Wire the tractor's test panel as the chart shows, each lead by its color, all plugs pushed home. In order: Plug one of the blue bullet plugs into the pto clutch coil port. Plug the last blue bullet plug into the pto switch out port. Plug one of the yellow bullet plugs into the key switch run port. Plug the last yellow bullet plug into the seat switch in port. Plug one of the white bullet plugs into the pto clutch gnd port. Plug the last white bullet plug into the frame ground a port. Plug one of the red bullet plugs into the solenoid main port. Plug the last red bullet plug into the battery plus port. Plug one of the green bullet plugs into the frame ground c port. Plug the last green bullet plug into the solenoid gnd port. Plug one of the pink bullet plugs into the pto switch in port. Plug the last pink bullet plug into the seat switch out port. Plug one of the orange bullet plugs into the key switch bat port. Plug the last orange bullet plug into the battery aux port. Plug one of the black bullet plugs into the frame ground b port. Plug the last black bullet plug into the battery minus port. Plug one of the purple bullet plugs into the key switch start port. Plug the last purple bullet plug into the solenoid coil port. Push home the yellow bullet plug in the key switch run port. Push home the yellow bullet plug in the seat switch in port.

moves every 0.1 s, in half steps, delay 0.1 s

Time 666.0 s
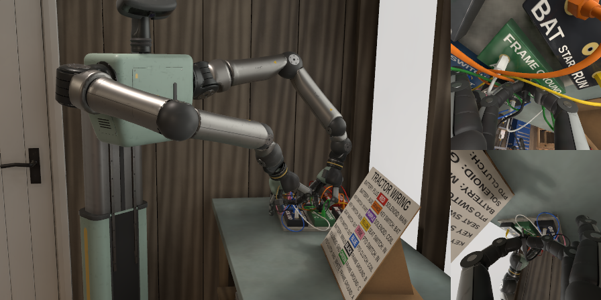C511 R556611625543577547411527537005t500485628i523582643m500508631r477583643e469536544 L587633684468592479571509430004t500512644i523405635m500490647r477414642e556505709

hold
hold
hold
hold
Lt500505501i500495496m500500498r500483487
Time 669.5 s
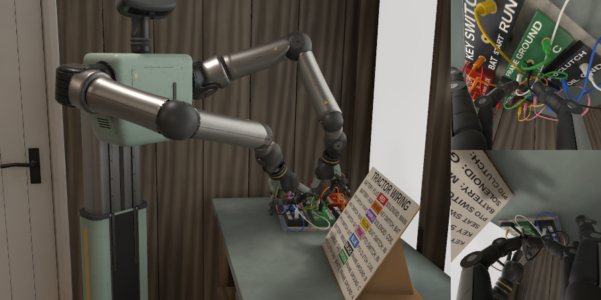C511 R556611625543577547411527537005t500485628i523582643m500508631r477583643e469536544 L587622683491592537410508458022t500521645i523401632m500481647r477398629e558489677

hold
L497498500
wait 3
L497506500
L494516499
L494526499
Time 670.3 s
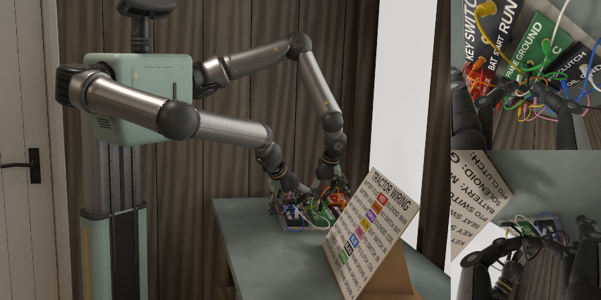C511 R556611625543577547411527537005t500485628i523582643m500508631r477583643e469536544 L587624683491592537410508458022t500521645i523401632m500481647r477398629e559491676

L497530500
L497526500
L497516500
L497506500
hold
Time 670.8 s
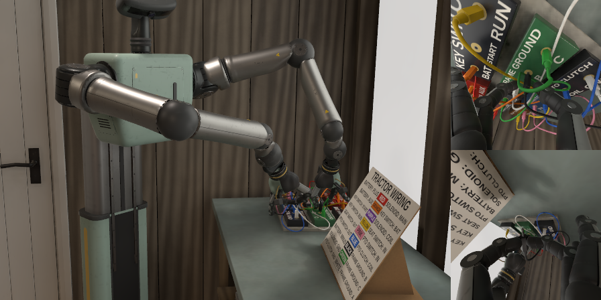C511 R556611625543577547411527537005t500485628i523582643m500508631r477583643e469536544 L587630683491592537410508458022t500521645i523401632m500481647r477398629e560496675

hold
hold
Lt500495500i500497497m500504500
Rm500496498r500499500 Lt500494500m500506500
Lt500494500
Lt500494500m500506500
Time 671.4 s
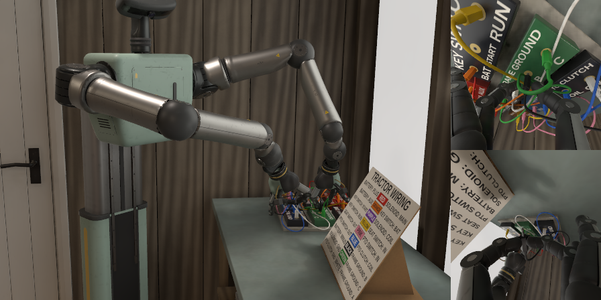C511 R556611625543577547411527537005t500485628i523582643m500508631r477582643e469536544 L587630683491592537410508458013t500516645i523401633m500486647r477398629e560496675

Lt500494500m500506500
Lt500494499m500506499
Lt500492497m500511496
Lt500481491i500499499m500527485r500503502
Lt500472484i500502502m500540473r500506505
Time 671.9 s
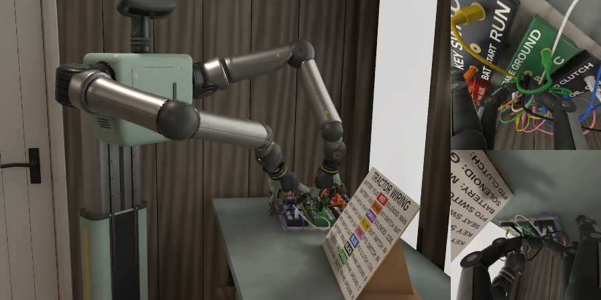C511 R556611625543577547411527537005t500485628i523582643m500508631r477582643e469536544 L587631683491592537410508458006t500512645i523402633m500489647r477398630e560496675

Lt500471482i500505504m500542470r500508507
Li500506504r500506505
Lt500472483i500506504r500505503
Li500505504m500542471r500504503
Li500507504r500503502
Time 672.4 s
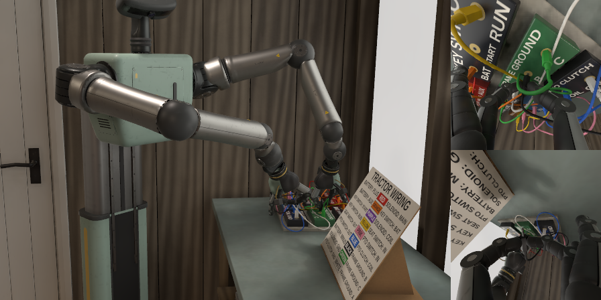C511 R556611625543577547411527537005t500485628i523582643m500508631r477582643e469536544 L587631683491592537410508458004t500511644i523410639m500489647r477411640e560496675

hold
hold
Li500504502r500501500
L497494500i500505502r500502501
hold
Li500504502r500505502
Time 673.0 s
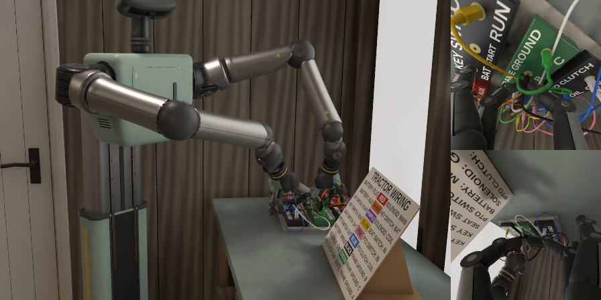C511 R556611625543577547411527537005t500485628i523582643m500508631r477582643e469536544 L587631683491592537410508458004t500511644i523421644m500489647r477415642e560496675

hold
hold
L496502498504498499500r500506503
L494506499509498499500e504518463
L494506499
hold
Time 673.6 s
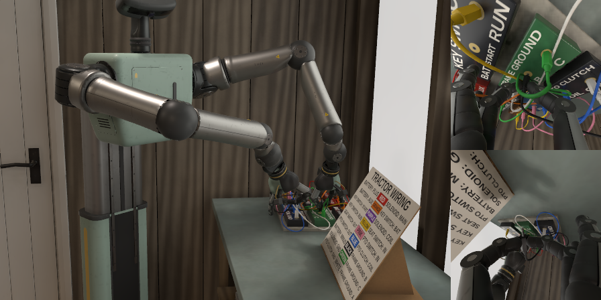C511 R556611625543577547411527537005t500485628i523582643m500508631r477582643e469536544 L586631683491591541410510458004t500510644i523422645m500489647r477421645e561497670

hold
hold
hold
hold
hold
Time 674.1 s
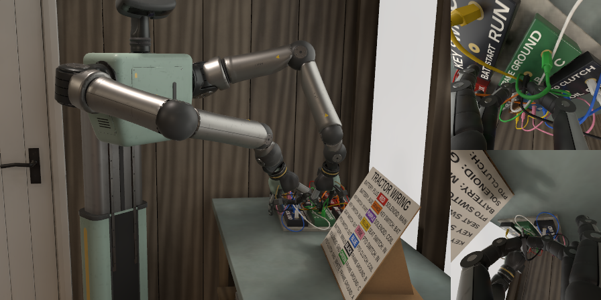C511 R556611625543577547411527537005t500485628i523582643m500508631r477582643e469536544 L586631683491591541410510458004t500510644i523422645m500489647r477422645e561497670

L496496501
L496490501e500500507
L496480501e499494516
L496468501e497486517
L494458499e495478513
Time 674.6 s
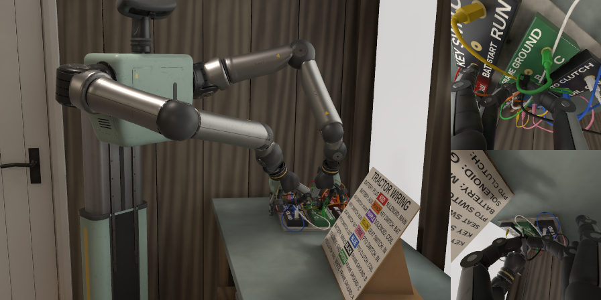C511 R556611625543577547411527537005t500485628i523582643m500508631r477582643e469536544 L586628683491591540410510458004t500510644i523422645m500489647r477422645e560494674

L494452499
L496448501
L498450501e490474514
L498468501e496490512
hold
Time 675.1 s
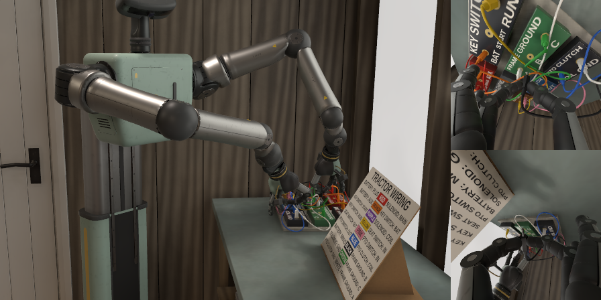C511 R556611625543577547411527537005t500485628i523582643m500508631r477582643e469536544 L586616683491591540410510458004t500510644i523422645m500489647r477422645e557486679

hold
hold
hold
hold
L496494501497484495500
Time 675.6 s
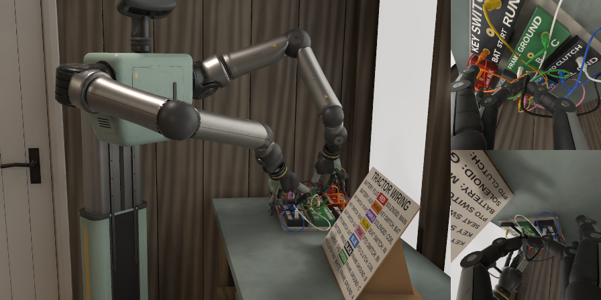C511 R556611625543577547411527537005t500485628i523582643m500508631r477582643e469536544 L586616683491591540411510456004t500510644i523422645m500489647r477422645e557487679

L497490500493464493500
L497486500489446491500
L497486500486434488500
L496488501488426489500
L496488501488426494500
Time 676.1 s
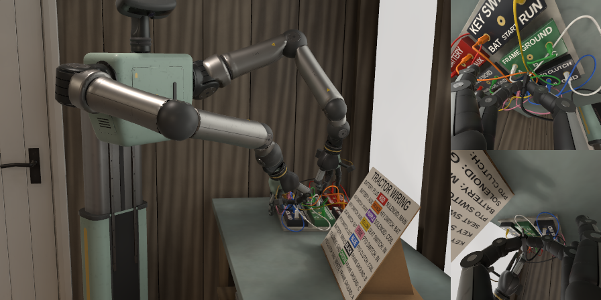C511 R556611625543577547411527537005t500485628i523582643m500508631r477582643e469536544 L586614682483595525444511418004t500510644i523422645m500489647r477422645e556487694

L497488500491424497500
L497490500493424500500
L496490498495426503500
L496492498495424506500e493536546
L496498498497424509500e494540543
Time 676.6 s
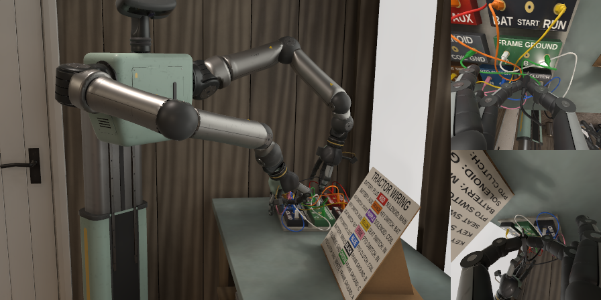C511 R556611625543577547411527537005t500485628i523582643m500508631r477582643e469536544 L586612681472596502512506401004t500510644i523422645m500489647r477422645e553494710

L496502498498426511500
L496506498499426516500
L495510496500432517500
L493516497500452514500
L494518495501474509500
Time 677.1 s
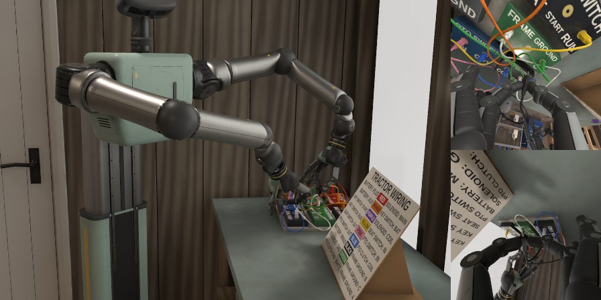C511 R556611625543577547411527537005t500485628i523582643m500508631r477582643e469536544 L585615680464591481568512428004t500510644i523422645m500489647r477422645e551504718

L494510495500490503500
hold
L496498501
L497498502502500499500
hold
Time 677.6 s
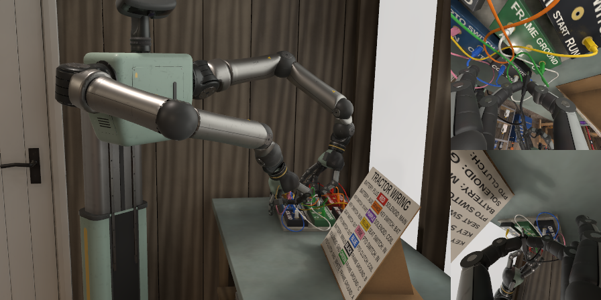C511 R556611625543577547411527537005t500485628i523582643m500508631r477582643e469536544 L585617679464591481570512429004t500510644i523422645m500489647r477422645e552505718

L497496500500500500500
hold
hold
L496510501
L496524501
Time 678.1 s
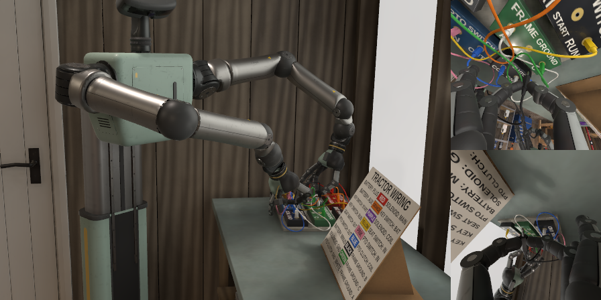C511 R556611625543577547411527537005t500485628i523582643m500508631r477582643e469536544 L585617679464591481570512429004t500510644i523422645m500489647r477422645e552505717

L498538501502500499500
L500544500
L497538500502500499500
L498524501
L500510507e507498483
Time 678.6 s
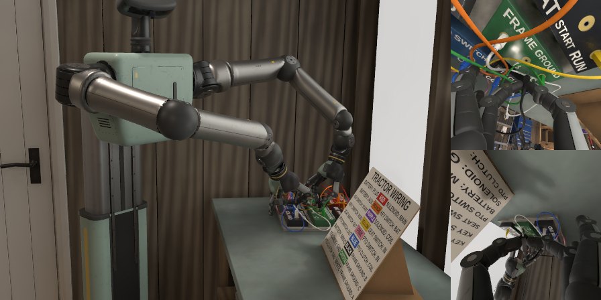C511 R556611625543577547411527537005t500485628i523582643m500508631r477582643e469536544 L586628679464592482570513429004t500510644i523422645m500489647r477422645e555509712

L500502514e506494484
L503498518e503496491
L503498518e503496493
L501496512e503500493
L500498507
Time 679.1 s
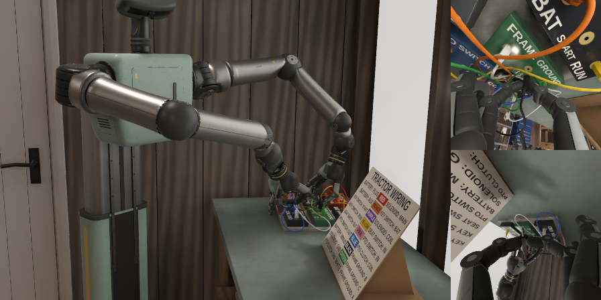C511 R556611625543577547411527537005t500485628i523582643m500508631r477582643e469536544 L587628683464592482570513430004t500510644i523422645m500489647r477422645e555507711

L498502504
L497504500
L497506500
L496506501
L496504501
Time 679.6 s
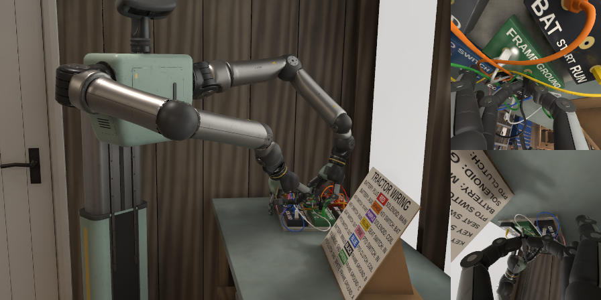C511 R556611625543577547411527537005t500485628i523582643m500508631r477582643e469536544 L587630684464592482570513430004t500510644i523422645m500489647r477422645e556508710

hold
hold
hold
L497492500
L497484500
L496472501
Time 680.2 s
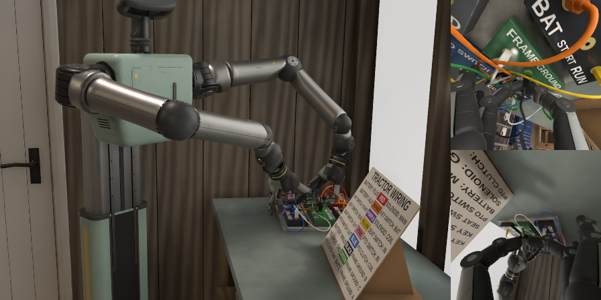C511 R556611625543577547411527537005t500485628i523582643m500508631r477582643e469536544 L587629684464592482570513430004t500510644i523422645m500489647r477422645e555508711

L496460501
L496444501
L496434501502494499500
L496448501507470495500
L493466500511448492500e463522570
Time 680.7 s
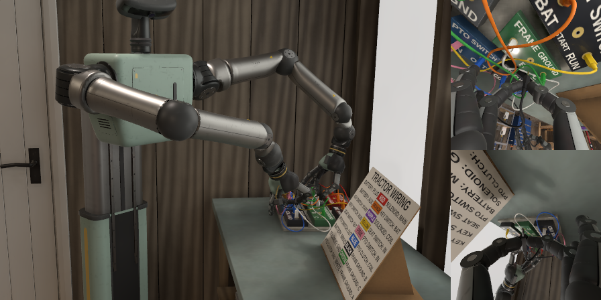C511 R556611625543577547411527537005t500485628i523582643m500508631r477582643e469536544 L587617684467592481573513433004t500510644i523422645m500489647r477422645e550502719

L491484501511452495500e467538564
L494490502505468497500e479532536
L494494502503478498500
L496494501503480498500
L493494500503480498500e487522519
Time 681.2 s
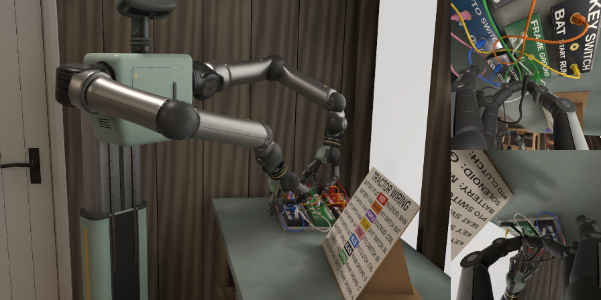C511 R556611625543577547411527537005t500485628i523582643m500508631r477582643e469536544 L587614683478595478592512463004t500510644i523422645m500489647r477422645e543511732

L491492501503480498500
L491492501503480498500
L491494501502472496500e489452505
L491490501501454494500e482428505
L490488500501440494500e473436514
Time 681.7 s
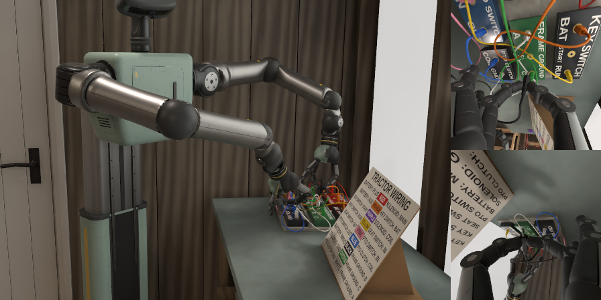C511 R556612625543577547411527537005t500485628i523582643m500508631r477582643e469536544 L587613683488596475599510492004t500510644i523422645m500489647r477422645e539504735

L489488498498432494500
L488492496495426493500
L489496495491424494500
L488502494487424495500
L489506495484426494500
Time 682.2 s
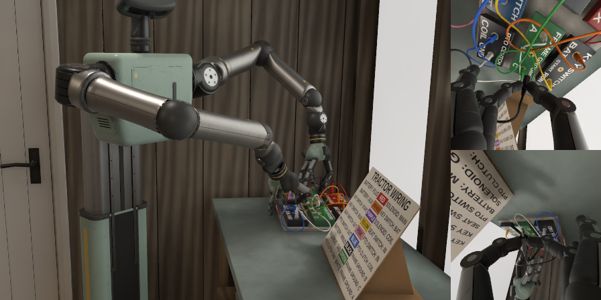C511 R556611625543577547411527537005t500485628i523582643m500508631r477582643e469536544 L585612682510595471586507551004t500510644i523422645m500489647r477422645e530494740

L491510494482434495500
L492520496486456498500
L494526499493478500500
L497518500
hold
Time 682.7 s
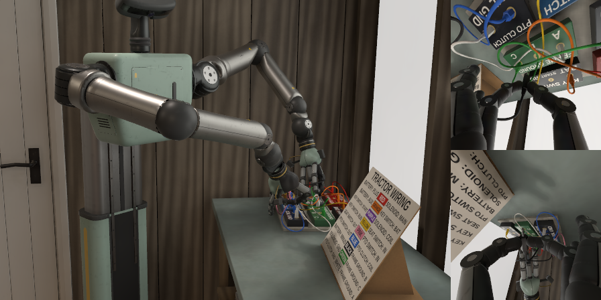C511 R556611625543577547411527537005t500485628i523582643m500508631r477582643e469536544 L584617681525591468557513581004t500510644i523422645m500489647r477422645e529495741

hold
hold
L496508501
L497522500
L497536500501498502500
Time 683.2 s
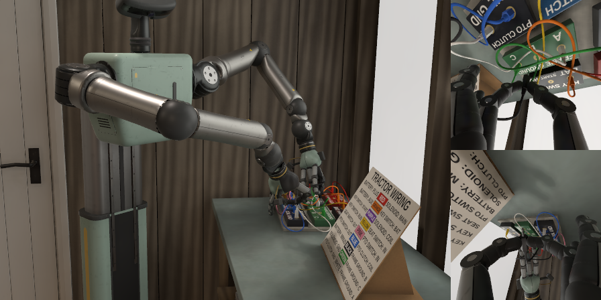C511 R556611625543577547411527537005t500485628i523582643m500508631r477582643e469536544 L584619681525591468557513581004t500510644i523422645m500489647r477422645e530497741

L497542500
L497536500500500503500
L498522501
L499510506
L501502509
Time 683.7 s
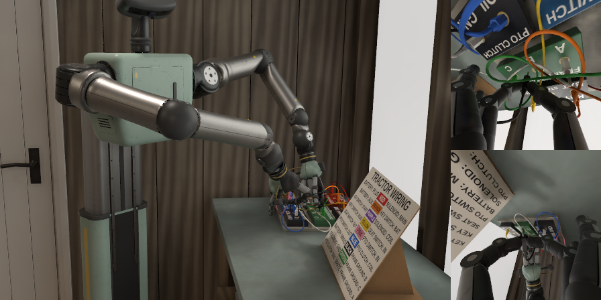C511 R556611625543577547411527537005t500485628i523582643m500508631r477582643e469536544 L584628681523592468557514581004t500510644i523422645m500489647r477422645e533503741

L502498510
L504498512
L501498509
L501500504
L498502501
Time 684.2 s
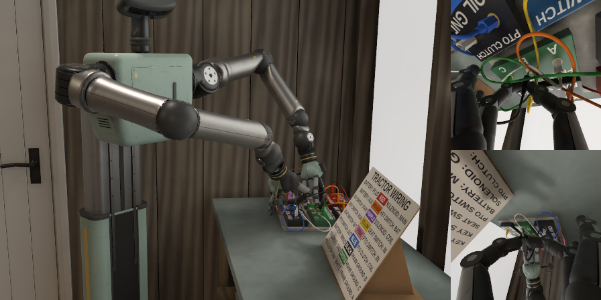C511 R556611625543577547411527537005t500485628i523582643m500508631r477582643e469536544 L586628684523592468557514581004t500510644i523422645m500489647r477422645e533503741

L497504500
L496506501
L496508501
hold
hold
